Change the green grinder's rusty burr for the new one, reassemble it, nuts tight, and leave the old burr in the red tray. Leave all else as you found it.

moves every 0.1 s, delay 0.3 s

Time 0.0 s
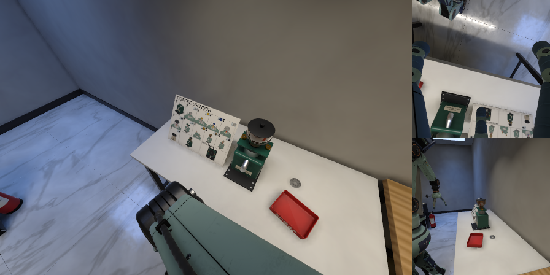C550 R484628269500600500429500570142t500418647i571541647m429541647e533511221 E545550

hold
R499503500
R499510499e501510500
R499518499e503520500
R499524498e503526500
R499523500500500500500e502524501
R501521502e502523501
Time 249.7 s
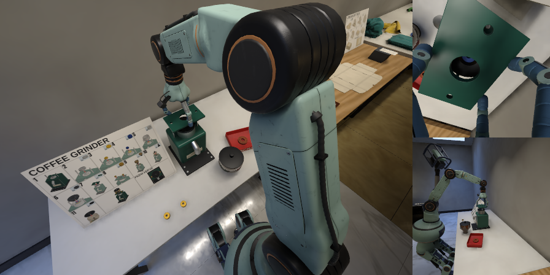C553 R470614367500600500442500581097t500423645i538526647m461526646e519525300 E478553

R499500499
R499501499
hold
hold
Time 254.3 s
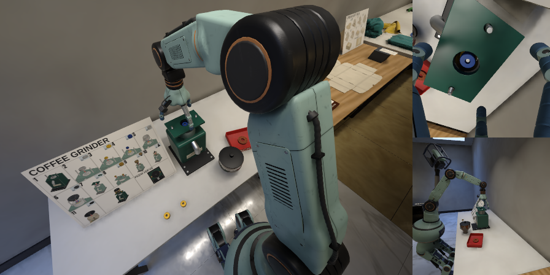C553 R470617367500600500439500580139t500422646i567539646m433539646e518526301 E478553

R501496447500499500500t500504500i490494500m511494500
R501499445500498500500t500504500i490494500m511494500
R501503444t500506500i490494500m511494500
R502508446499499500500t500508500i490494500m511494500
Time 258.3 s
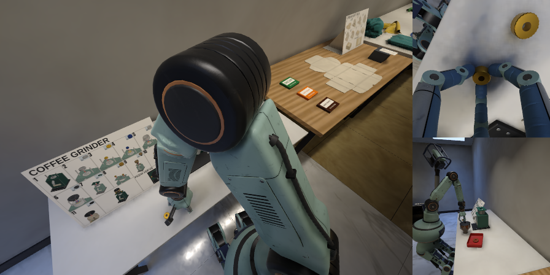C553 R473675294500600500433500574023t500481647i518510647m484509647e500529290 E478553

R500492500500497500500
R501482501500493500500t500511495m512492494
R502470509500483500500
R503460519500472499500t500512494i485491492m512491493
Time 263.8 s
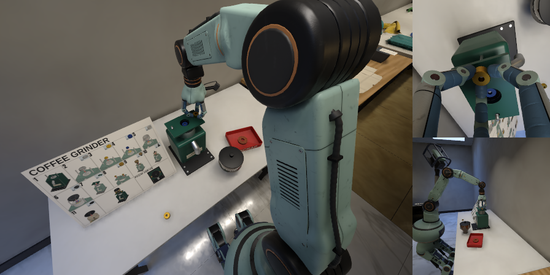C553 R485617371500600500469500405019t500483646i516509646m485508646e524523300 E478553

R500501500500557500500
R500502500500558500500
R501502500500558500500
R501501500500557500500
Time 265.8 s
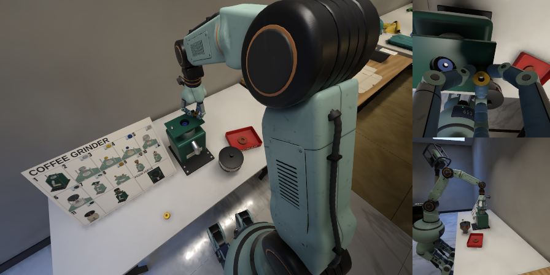C553 R485617371500600500600500509018t500483646i516509646m485509646e524523300 E478553

R499502500500533500500
R499501500500512500500
hold
hold
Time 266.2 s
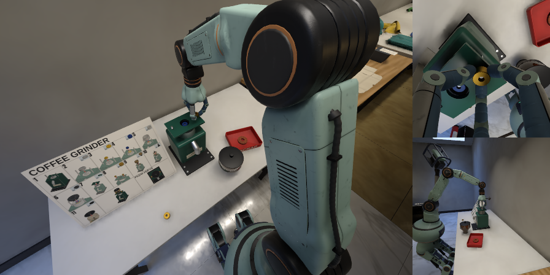C553 R485617371500600500572500431018t500483646i516509646m485509646e524523300 E478553

R500501500500499500500t500512494i486491492m513490492
R500500500500497500500t500504498i495497498m504496498
R500500500500496500500t500499500i501501500m499501500
R500500500500491500500t500497500i503501500m497502500
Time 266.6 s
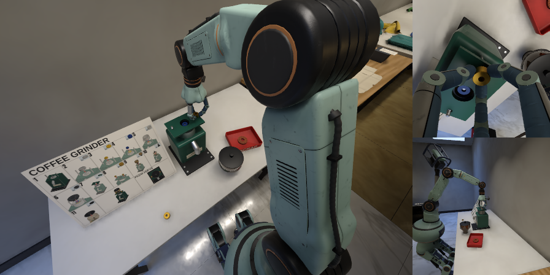C553 R485617371500600500564500424018t500483646i516509646m485508646e524523300 E478553

R500500500500472500500t500495500i504502500m496503500
R500500500500451500500t500494500i505503500m495503500
R500500500500442500500t500495500i504502500
R500500500499440500500i502501500
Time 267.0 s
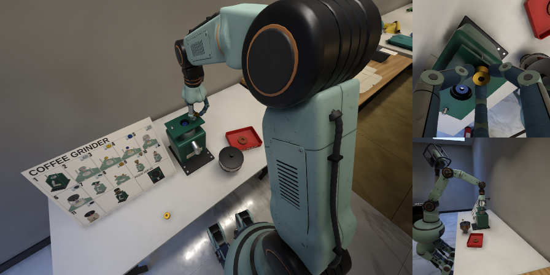C553 R485617370500600500574500433024t500480646i518510646m483510646e524523299 E478553

R500500500499440500500t500499500
R500500501500440500500
R500499500500440500500
R500500500500440500500
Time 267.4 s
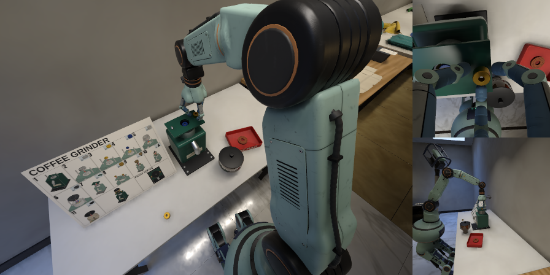C553 R485617370500600500599500511034t500475646i522512646m479512646e524523299 E478553

R500500500500441500500
R500500500499440500500
R500500500499440499500
R500500500500440499500
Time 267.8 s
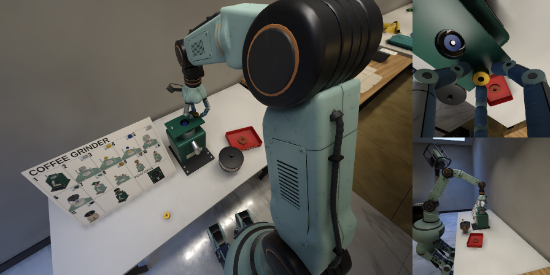C553 R485617371500600500553500585034t500475646i522512646m478512646e525523299 E478553

R500500500500440500500
R500500500500440500500
R500500500499440500500
R500500500499440500500
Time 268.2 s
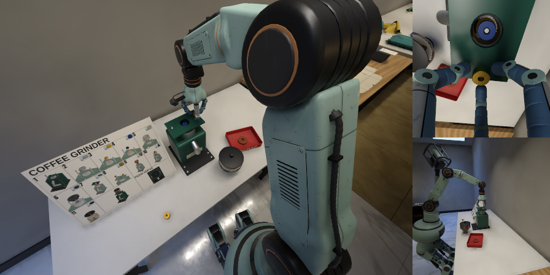C553 R485617371500600500467500594034t500475646i522512646m478512646e524523299 E478553

R500500500500440500500
R500500500500441500500
R500500500500440499500
R500500500500440499500
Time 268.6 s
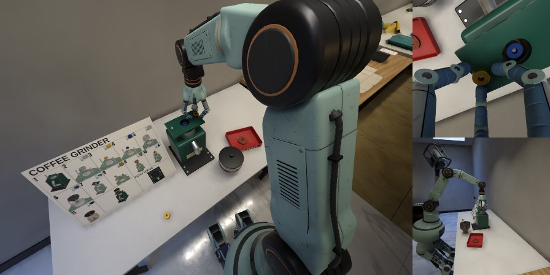C553 R485617371500600500406500533034t500475646i522512646m478512646e525523299 E478553

R500500500500439500500
R500500500500439500500
R500500500500440500500
R500500500500441500500
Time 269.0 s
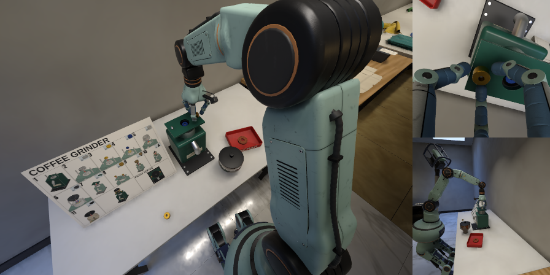C553 R485617371500600500415500448034t500475646i522512646m478512646e525523299 E478553

R500500500500440499500
R500500500500444499500
R500500500499465500500
hold
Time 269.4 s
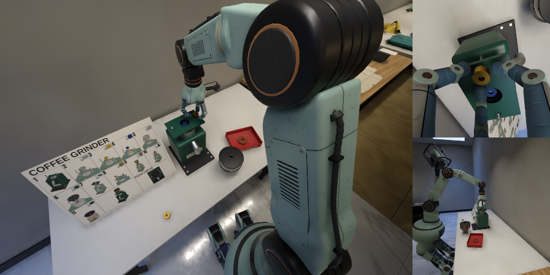C553 R485617371500600500489500401034t500475646i522512646m478512646e525523299 E478553

R500500500500498500500
hold
hold
R500500500500502500500t500505500i496498500m503498500
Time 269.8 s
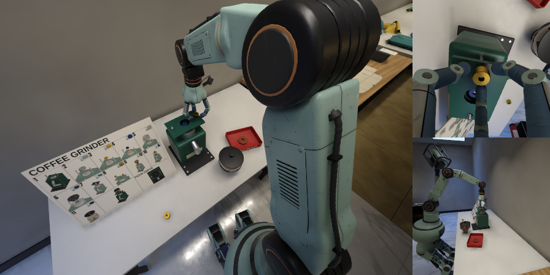C553 R485617371500600499530499405034t500475646i522512646m478512646e524523300 E478553

R500500500500503500500
R500500500500504500500m503498500
R500500500500508500500t500505500i496498500m504498500
R500500500500528500500i496498500
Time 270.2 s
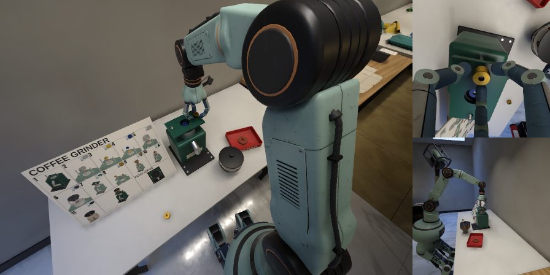C553 R485617371500600500529500404031t500477646i520512646m479512646e524523299 E478553

R500500500501549500500t500505500i496498500m504498500
R500500500501558500500t500499500i500501500m504498500
R500500500500559500500t500503499i495498498m503498499
R500500500500559501500t500509495i487494493m510493494
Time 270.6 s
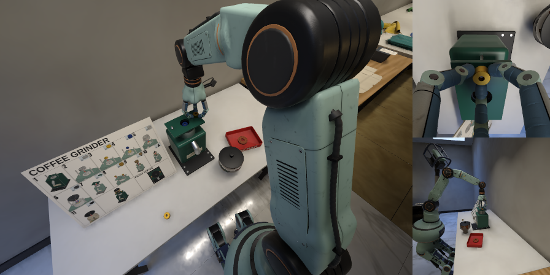C553 R485617371500600500499500400022t500481647i517509647m483510646e524523299 E478553

R500500500500560500500t500516492i481489489m516488489
R500500500500560500500t500517491i480488488m517487488
R500500500500560500500i482488489m517487489
R500499500501560500500t500516492m516487489
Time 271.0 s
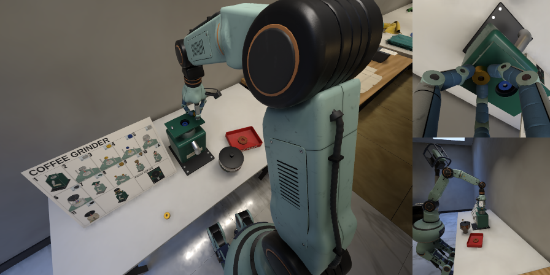C553 R485617370500600500422500437020t500482646i515509646m485510646e525523299 E478553

R500499500501560500500
R500499500500560501500
R501499500500560501500
R500499500500559500500
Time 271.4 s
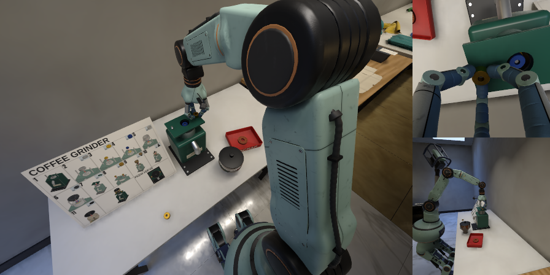C553 R485617370500600500402500522018t500483646i514509646m486510646e524523299 E478553

R500499500500559500500
R500499500501560500500m516486489
R500499500501560500500
R500499499501559500500
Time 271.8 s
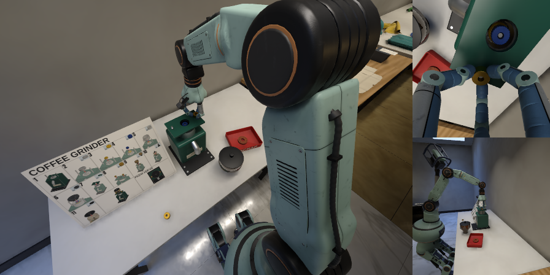C553 R485617371500600500456501590018t500483646i514509646m486510646e524523300 E478553

R500499500500560500500
R500499500500560501500
R500499500501559501500i484488490m516485489
R500499499501561500500
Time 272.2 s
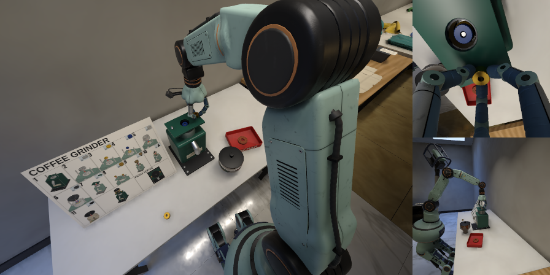C553 R485617371500600500543500590018t500483646i514509646m486510646e524523299 E478553

R499499500500561500500
R499499500500559500500
R499499500500560500500
R499500500501560500500
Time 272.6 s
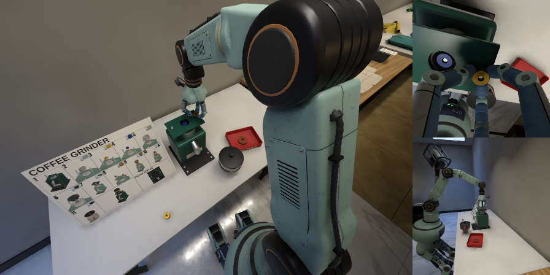C553 R485617371500600500597500523018t500483646i514509646m486509646e525523299 E478553

R499499500501555500500i484487490m516485489
R499499500500534500500
R500500501500512500500
hold
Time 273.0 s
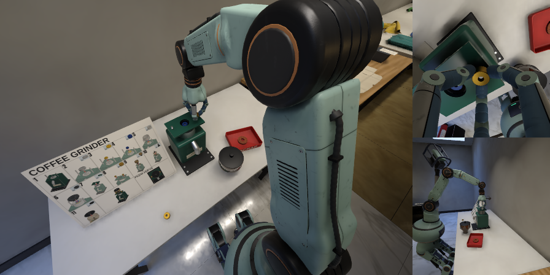C553 R485617370500600500579500438018t500483646i514509646m485509646e524523299 E478553

R499499500500500500500
hold
Rt500512494i488490492m512489492
R500499501500498500500t500504499i496496498m504496498
R500499501500497500500t500499500i501500500m499500500
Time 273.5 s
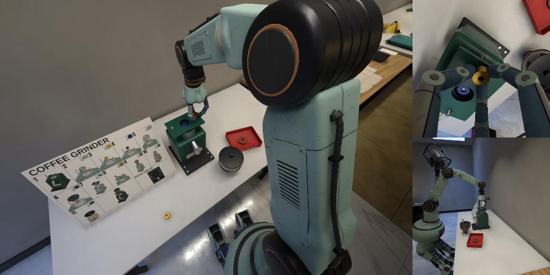C553 R485617370500600500564500423018t500483646i514509646m486509646e525523299 E478553

R499500501500496500500t500497500i503502500m497501500
R499500500500491500500t500495500i504502500m496502500
R500500500500472500500t500494500i506502500m495502500
R500500500500452500500t500496500i505502500
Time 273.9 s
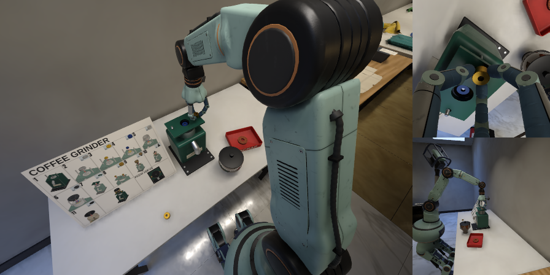C553 R485617371500600500566500425021t500481647i516510646m484510646e525523299 E478553

R500500500500442500500
R500500500500441499500i501501500
R501500500500441499500
R500500500499439500500
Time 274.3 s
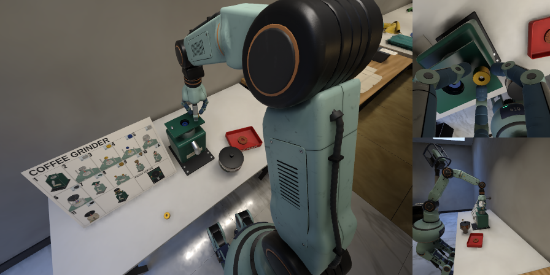C553 R485617371500600500594500467032t500475647i521512646m479512646e525523299 E478553

R500500500499440500500
R500501500500441500500
R500500500500441500500
R500500500499439499500
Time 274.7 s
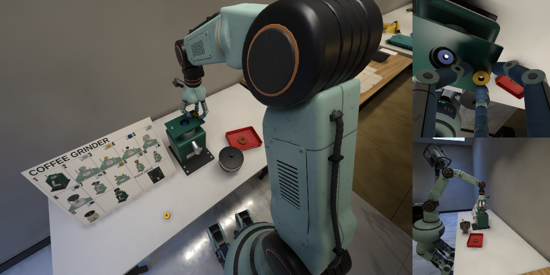C553 R485617371500600500584500554034t500475646i522513646m479513646e525523299 E478553

R500500500499441499500
R500500500500441500500
R500500500500440500500
R500500500500440500500
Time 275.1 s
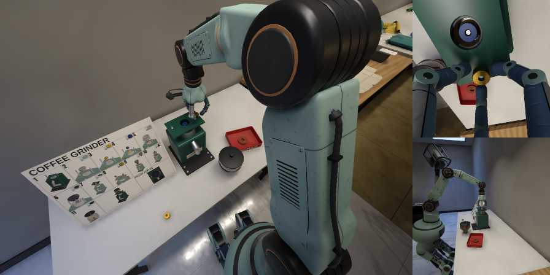C553 R485617371500600500511500599034t500475646i522513646m479513646e524523299 E478553

R500500500499440500500
R500500500499440500500
R500500500500439499500
R500500500500440499500
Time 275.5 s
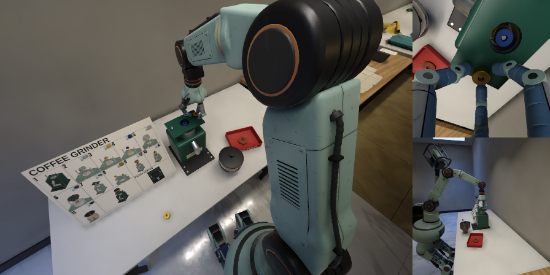C553 R485617371500600500430500571034t500475646i522513646m479513646e525523299 E478553

R500500500500440500500
R500500500500441500500
R500500500500439500500
R500500500499441499500
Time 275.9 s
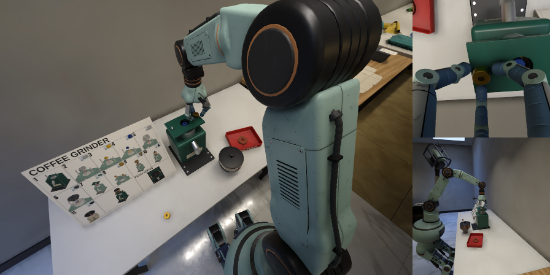C553 R485617371500600500401500490034t500475646i522513646m479513646e524523299 E478553

R500500500500441499500
R500500500500441500500
R500500500500439500500
R500500500499443500500
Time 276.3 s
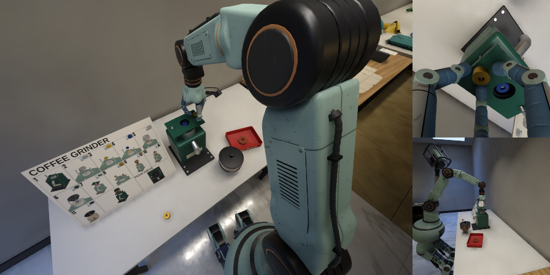C553 R485617371500600500446500416034t500475646i522513646m479513646e524523300 E478553

R500500500500466500500
R500500500500488500500
R500500500500498500500
R500500500
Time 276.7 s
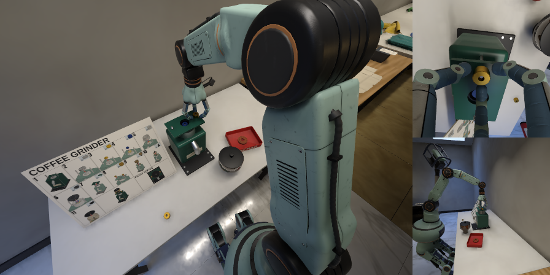C553 R485617371500600500526500403034t500475646i522513646m479513646e524523300 E478553

Rt500505500i496498500m504497500
R500500500500501500500
R500500500500503500500i496498500
R500500500500504500500t500505500i496497500m504498500
R500500500500509500500t500505500i496497500m504498500
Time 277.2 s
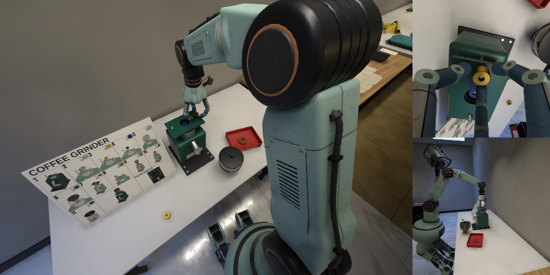C553 R485617371500600500530500405032t500476646i521513646m479512646e525523299 E478553

R500500500500528500500t500501500m504498500
R500500500500548500500t500503499i497498499m503498499
R500500500500558500500t500509496i488495494m510493494
R500500500500560500500t500515492i481492489m517488489
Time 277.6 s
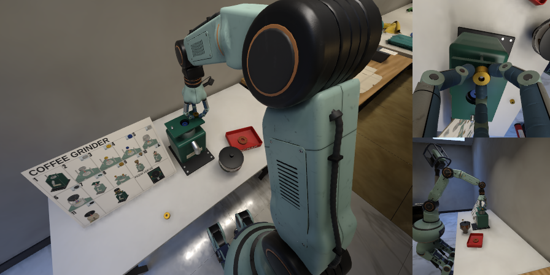C553 R485617371500600500523500403022t500481647i517510647m484510647e525523299 E478553

R500500500501560500500t500517491i479491487m519487487
R500500500501561500500t500516492i480491488m518487488
R499499500500559500500
R499499500500560501500i480492489
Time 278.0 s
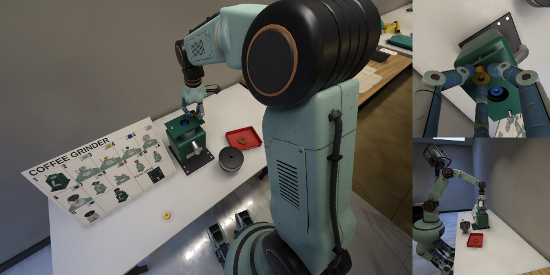C553 R485617370500600500448500415019t500483646i516508646m485510646e524523300 E478553

R500499500501560501500
R500499500500559500500
R500499501500560500500
R500499501500561500500
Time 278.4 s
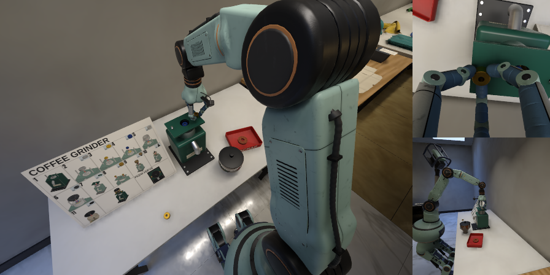C553 R485618370500600500401500489018t500483646i516508646m485509646e524523299 E478553

R500499500501560500500
R500499501501560500500
R500499501500560501500
R500499501500560501500
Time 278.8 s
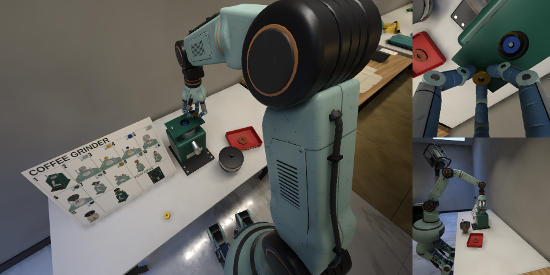C553 R485618370500600500429500570018t500483646i516508646m485509646e524523300 E478553

R500499500501560500500i480493489m518486488
R500499500501560500500
R501499500501559500500
R501499500500560500500
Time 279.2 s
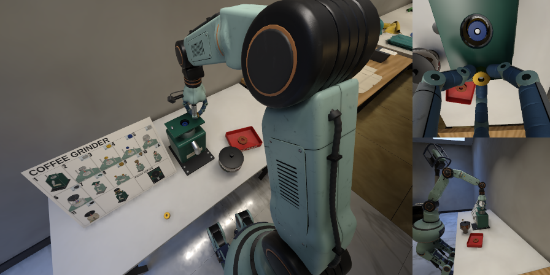C553 R485618371500600499511501599018t500483646i516508646m485509646e524523300 E478553

R501499500500559501500
R501499500501560501500
R500499500501561500500
R500499499500561500500
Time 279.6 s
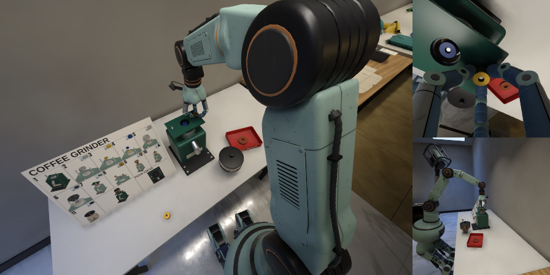C553 R485618371500600500584500554018t500483646i515509646m485509646e524523300 E478553

R500499499500560500500
R500499499500555500500
R500499499500535500500
R500499499500513500500
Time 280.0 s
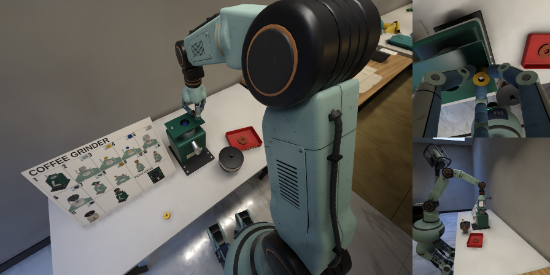C553 R485618371500600500594500467018t500483646i515509646m485509646e525523299 E478553

hold
hold
R500499499500499500500t500511495i485495493m515490492
R500499499500498500500t500504499i495498498m505496498
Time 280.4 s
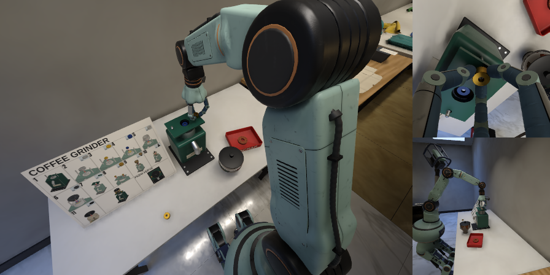C553 R485618371500600500565500424018t500483646i515509646m485509646e525523299 E478553

R500499499500496500500t500499500i501500500m499500500
R500500500500491500500t500497500i503502500m497502500
R500500500500472499500t500495499i504503499m496503499
R500500500500451499500t500494500i506503500m495504500
R500500499500441500500t500494500i504502501
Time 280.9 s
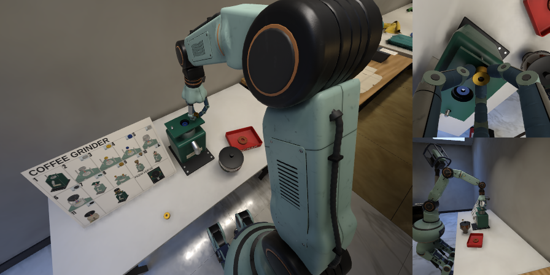C553 R485618371500600500567500426021t500482647i516509646m484509647e525523299 E478553

R500500500499440500500t500497500m498501500
R500500500499440500500
R500500500500440500500
R500500500500440500500
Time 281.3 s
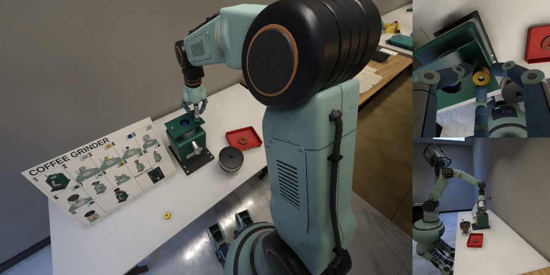C553 R485618370500600500597500478033t500476647i521512646m479512646e525523299 E478553

R500500500500440500500
R500500500499439500500
R500500500499440500500
R500500500500440500500
